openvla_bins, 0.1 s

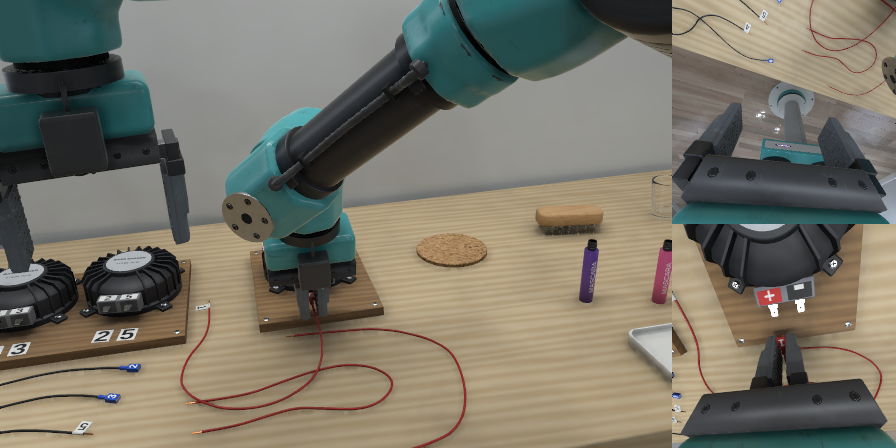R -28 88 733, 2 81 59, 98 -12 14, 9. L -163 5 440, 6 91 40, 95 -18 27, 94. Camera 412, -5 -91 -40

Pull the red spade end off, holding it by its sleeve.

128 128 128 128 128 128 1 128 128 128 128 128 128 255
